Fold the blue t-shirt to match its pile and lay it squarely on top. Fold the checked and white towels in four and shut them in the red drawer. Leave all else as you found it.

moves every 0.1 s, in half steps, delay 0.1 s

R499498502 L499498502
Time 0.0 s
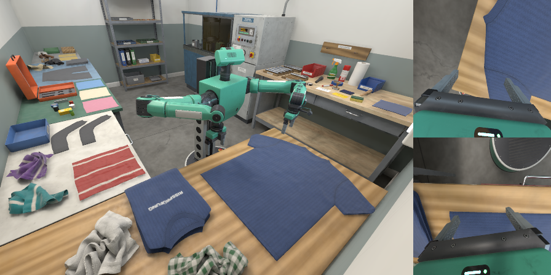C535 R522663450501600500569499573110e431611470 L643666508500600500431500427110e681624592

E490496
E465487
R499498504 E431474
E399462
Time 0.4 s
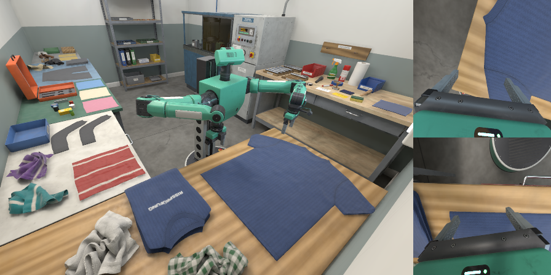C535 R522663450501600500569499573110e431611470 L643666508500600500431500427110e681624592

E380454
E379454
E397461
E431474
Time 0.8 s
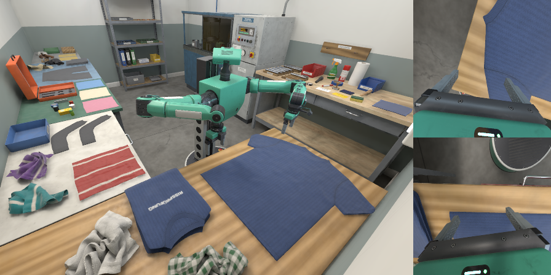C535 R522663450501600500569499573110e431611470 L643666508500600500431500427110e681624592

hold
hold
hold
hold
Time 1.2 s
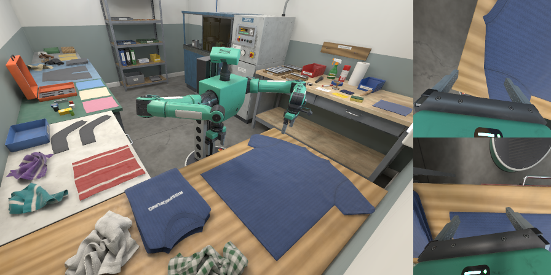C535 R522663450501600500569499573110e431611470 L643666508500600500431500427110e681624592

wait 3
R499494503 L501496504
R499488503e503494497 L501488504e500492500
R499478503e503484497 L499480503e499482498
R499470503e502474495 L499470503e499472498
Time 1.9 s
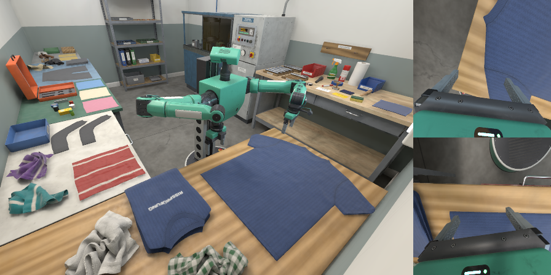C535 R522662450501600500569499573110e431610470 L643665508500600500431500427110e681623592

R499464504e502468495 L499464503e499466498
R499456504e503460497 L501456502e499458498
R499450503e503460497 L501450504e499456498
R499442503e503458497 L499442504e499452498
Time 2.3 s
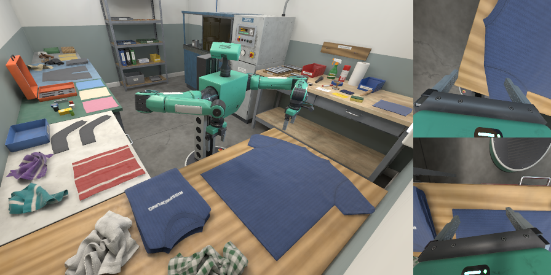C535 R522655450501600500569499573110e431603470 L643658508500600500431500427110e681616592

R499446503e503460497 L499448503e499454498
R499454503e503462497 L499454503e499458498
R499460503e502464495 L501462502e499464498
R499456503e502460495 L501456502e499460498
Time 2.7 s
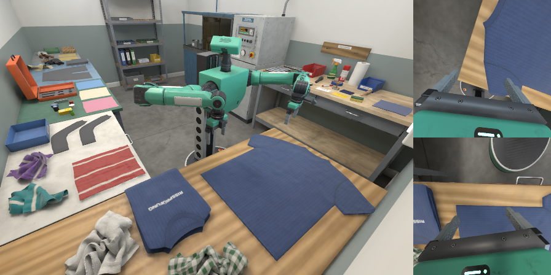C535 R522644450501600500569499573110e431594470 L643647508500600500431500427110e681606592

R499452503e503456497 L501452502e499456498
R499454504e503458497 L499454504e499456498
R499456504e503460497 L499456504e499458498
R499458503e502462495 L501458502e499460498
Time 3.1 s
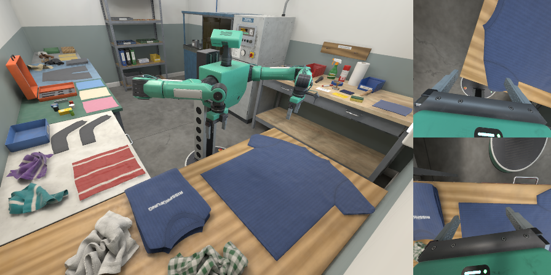C535 R522635450501600500569499573110e431585470 L643638508500600500431500427110e681597592

R499454503e502460495 L501454502e499458498
R499450503e503458497 L499452503e499454498
R499456504e503460497 L499456504e499458498
R499460503e503462497 L499460504e499462498
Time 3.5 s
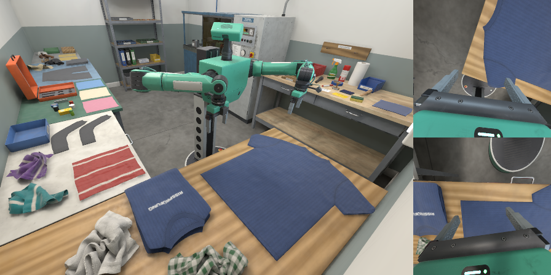C535 R522626450501600500569499573110e431576470 L643629508500600500431500427110e681588592

R499460503e502464495 L501460504e499464498
R499456503e502460495 L501456502e499458498
R499452504e503456497 L499454503e499454498
R499452504e503458497 L499452503e499456498
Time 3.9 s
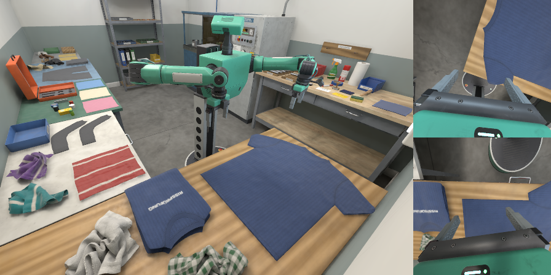C535 R522618450501600500569499573110e431567470 L643620508500600500431500427110e681579592

R499456503e503462497 L499456504e499460498
R499460503e502466495 L501460504e499462498
R499456503e502462495 L501458502e499460498
R499452504e503458497 L499452503e499456498
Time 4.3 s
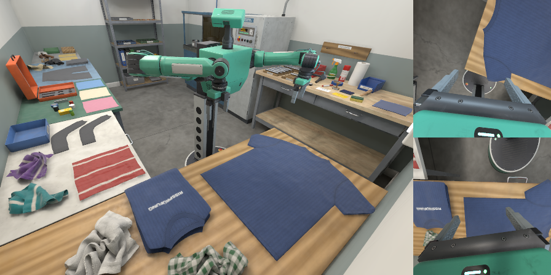C535 R522609450501600500569499573110e431558470 L643611508500600500431500427110e681570592

R499458504e503460497 L499458504e499460498
R499460504e503464497 L499460504e499462498
R499462503e501468496 L499462504e499466498
R499458503e501466496 L499458503e499462498
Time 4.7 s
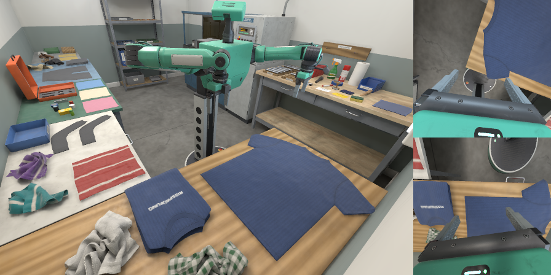C535 R522600450501600500569499573110e431549470 L643603508500600500431500427110e681562592

R499456503e501462497 L501458502e499460498
R498460505e503464497 L501460502e499462498
R498466505e501466496 L499466504e499466498
R499472503e502466495 L499472504e501470497
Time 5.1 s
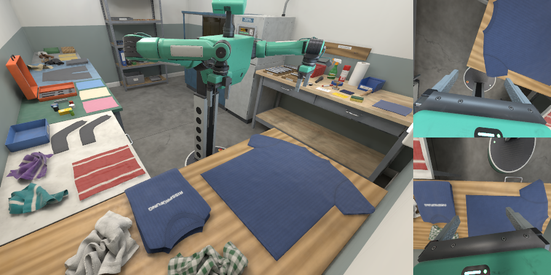C535 R522592450501600500569499573110e431541470 L643595508500600500431500427110e681553592

R499480503e502476495 L499480504e497478499
R499490504
hold
hold
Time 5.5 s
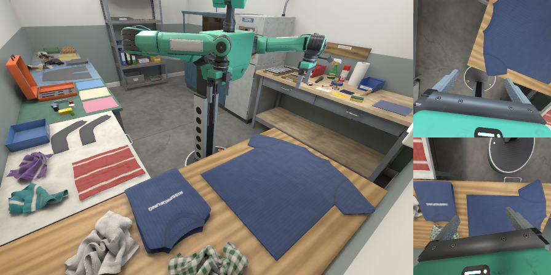C535 R522588450501600500569499573110e431536470 L643591508500600500431500427110e681549592

hold
hold
E512507
E537523
E566542
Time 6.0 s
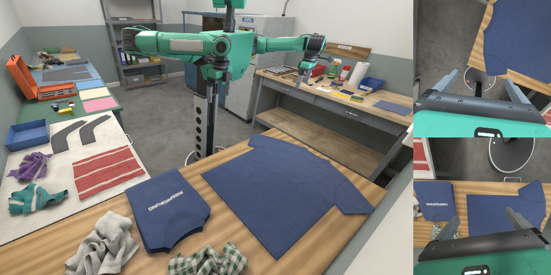C535 R522588450501600500569499573110e431536470 L643591508500600500431500427110e681549592

E584553
E579550
E555534
hold
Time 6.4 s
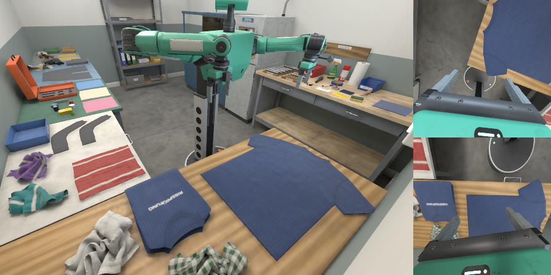C535 R522588450501600500569499573110e431536470 L643591508500600500431500427110e681549592

hold
hold
hold
hold
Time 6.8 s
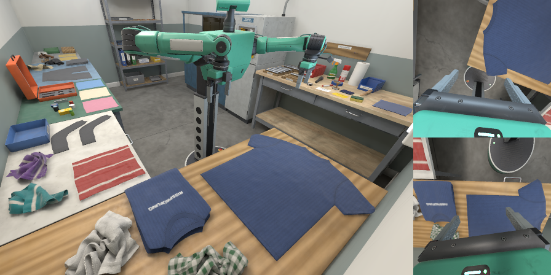C535 R522588450501600500569499573110e431536470 L643591508500600500431500427110e681549592

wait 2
B501493496
B502482490
B503468484
B505457478
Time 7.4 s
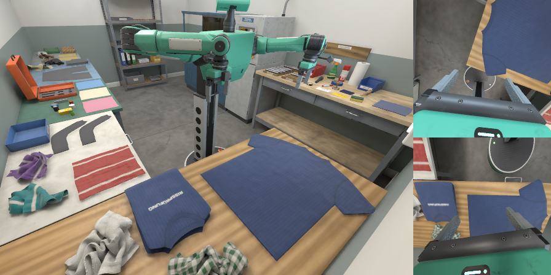C535 R519587449500600500570500572110e427536469 L641591506500600499431499428110e679549588

B506447473
B506441469
B505438468
B505439467
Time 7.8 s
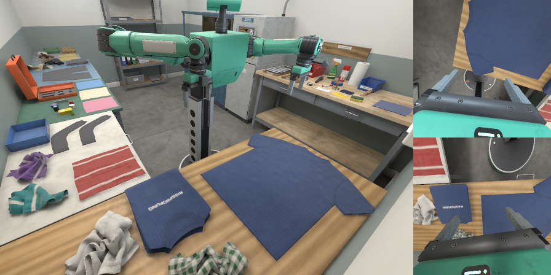C535 R495588432501600500575499566110e405536460 L620591480500600500425500433110e665549560

B505442469
B505449473
B505458478
B504469483
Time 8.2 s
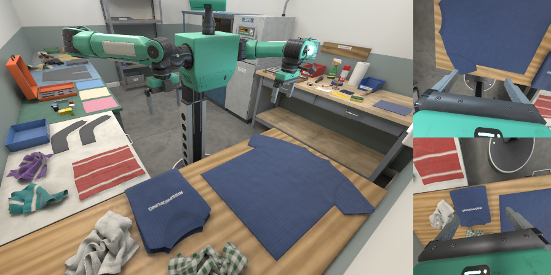C535 R465588417501600500580499560110e379536454 L594591454501600500420500440110e647549530

B502482490
hold
hold
hold
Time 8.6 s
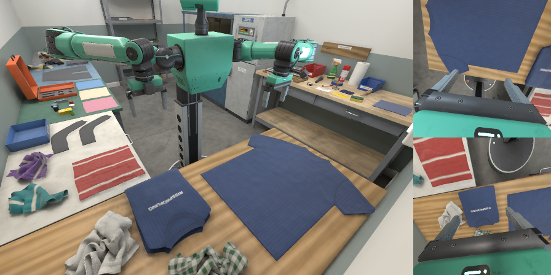C535 R454588412501600500582499557110e369536451 L584591445501600500418500443110e639549520

hold
L493498495
hold
hold
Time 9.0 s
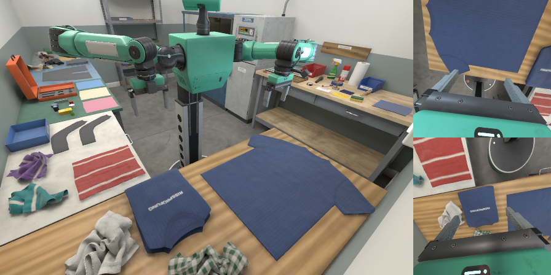C535 R455588413501600500582499557110e369536452 L585591446500600500418500443110e639549520

hold
hold
hold
hold
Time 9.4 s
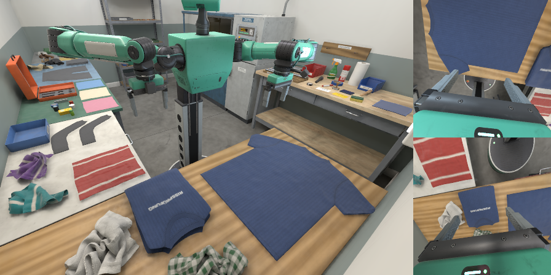C535 R455588413501600500582499557110e369536452 L585591446500600500418500443110e639549520

R498504502 L498504502
R499514504e501520496 L501514504e500518498
R501528504e501536496 L501528504e500532498
R501538504e501548496 L503540504e498544498
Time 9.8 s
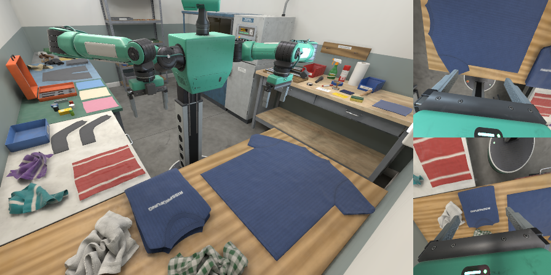C535 R454589413501600500582499557110e369537452 L585592446500600500418500443110e639550520

R500548502e501550496 L500548502e500548498
R499554504e501552496 L500554502e500552498
R499550504e501550496 L501550504e500550498
R499542504e501550496 L501544504e500546498
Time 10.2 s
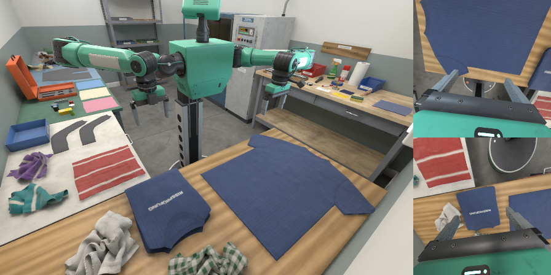C535 R455600413501600500582499557110e369546452 L585602446500600500418500443110e639559520

R501538504e501548496 L501540504e500544498
R501544504e501550496 L501544504e500548498
R498544502e501552496 L501546504e500548498
R498542502e501550496 L500544502e500546498
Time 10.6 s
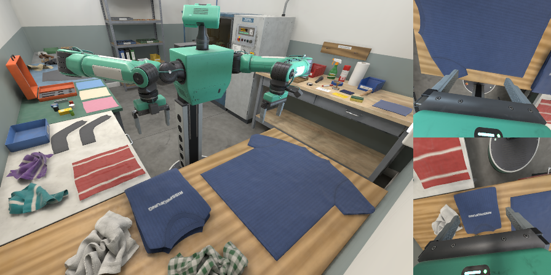C535 R455609413501600500582499557110e369555452 L585612446500600500418500443110e639569520

R501540504e501548496 L500540502e498544498
R501544504e501550496 L501544504e500548498
R499544504e501552496 L501544504e500548498
R499542504e501548496 L501542504e500546498
